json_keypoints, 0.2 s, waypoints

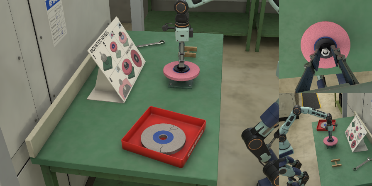R 555 -201 125, 0 0 -100, -23 -97 0, 37. Base. Camera 981 1288 935, -12 -83 -54, -98 17 -5
{"arm": {"points": [554.9, -200.6, 244.7, 561.8, -173.0, 124.8, 548.8, -228.0, 124.7]}, "base": [0.0, 0.0, 0.000]}

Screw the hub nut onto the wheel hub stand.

{"arm": {"points": [554.9, -199.7, 244.7, 547.6, -172.3, 124.8, 562.8, -226.7, 124.7]}}
